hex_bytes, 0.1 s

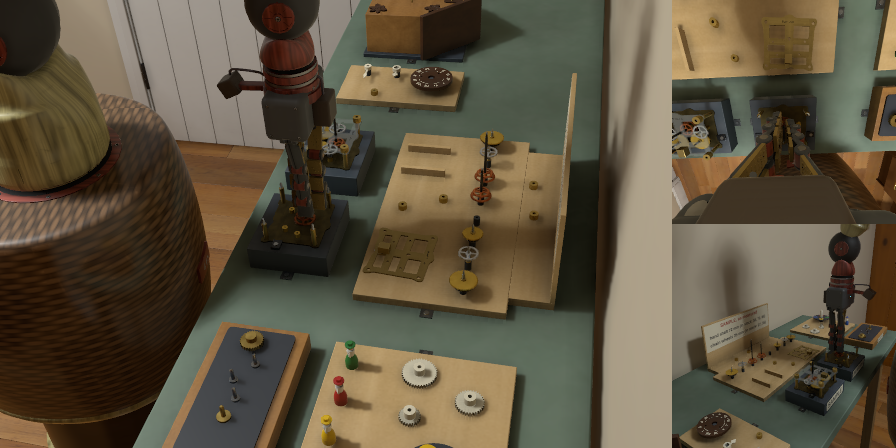R -89 679 860, 0 100 0, -25 0 -97, 6. Camera 744, -5 64 76, 100 8 0

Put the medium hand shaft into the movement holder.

800800800800800800E8B
